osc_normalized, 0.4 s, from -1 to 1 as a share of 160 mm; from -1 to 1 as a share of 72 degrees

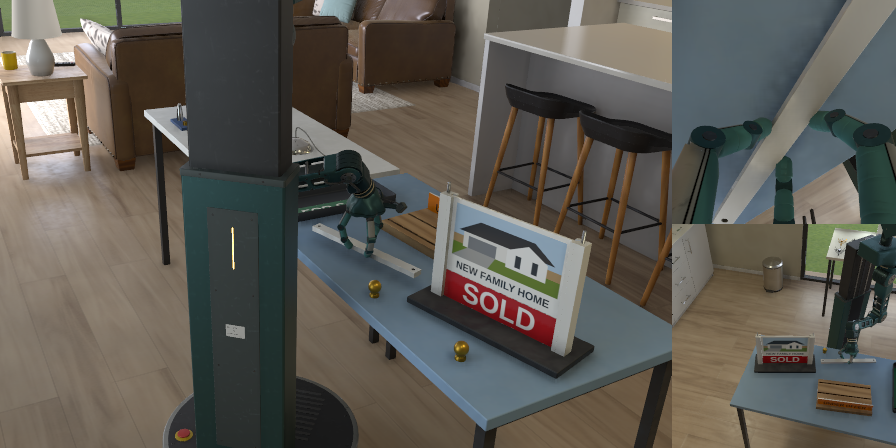R 157 -226 48, 0 1 -100, -85 53 0, 46, tips 0 -22 152, 31 18 153, -31 18 153. Base. Camera -1541 -537 890, 89 20 -41, 24 -97 3

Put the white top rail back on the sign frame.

[0.043, -0.418, 0.350, 0.011, -0.007, 0.025, 0.59, 0.000, 0.000, 0.000, 0.000, 0.000, 0.000, 0.000, 0.000, 0.000, 0.000, 0.000, 0.000]
